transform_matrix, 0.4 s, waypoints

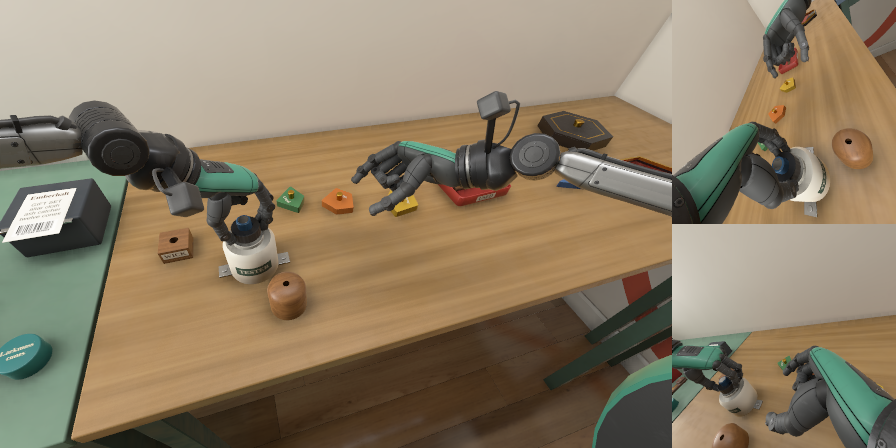R 476 -192 971, -2 82 -57, 100 1 -1, 39, tips 15 9 125, 15 84 126, 6 44 74, -10 40 66, -22 39 59. L 494 0 919, -1 -1 -100, -46 89 0, 38, tips 14 -21 124, 24 -73 125, 6 -74 125, -10 -42 56, -22 -42 51. Base. Head -17 39. Camera 142 -25 1284, 65 -23 -73, -29 -96 4
right matrix: 0.000 1.000 -0.018 0.476 0.575 0.015 0.818 -0.192 0.818 -0.010 -0.574 0.971; gripper: 0.039; thumb: 0.015 0.009 0.125; index: 0.015 0.084 0.126; middle: 0.006 0.044 0.074; ring: -0.010 0.040 0.066; little: -0.022 0.039 0.059
left matrix: -0.886 -0.464 -0.009 0.494 -0.464 0.886 -0.007 0.000 0.011 -0.002 -1.000 0.919; gripper: 0.038; thumb: 0.014 -0.021 0.124; index: 0.024 -0.073 0.125; middle: 0.006 -0.074 0.125; ring: -0.010 -0.042 0.056; little: -0.022 -0.042 0.051
base: 0.000 0.000 0.000
head: -0.298 0.681

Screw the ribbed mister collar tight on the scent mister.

right matrix: -0.001 1.000 -0.018 0.475 0.575 0.015 0.818 -0.192 0.818 -0.009 -0.575 0.971; ring: -0.010 0.040 0.065; little: -0.021 0.039 0.059
left matrix: -0.971 0.238 -0.007 0.495 0.238 0.971 -0.008 0.002 0.005 -0.009 -1.000 0.921; gripper: 0.022; thumb: 0.016 -0.033 0.122; index: 0.023 -0.065 0.123; middle: 0.006 -0.065 0.123; ring: -0.010 -0.042 0.057; little: -0.021 -0.041 0.051
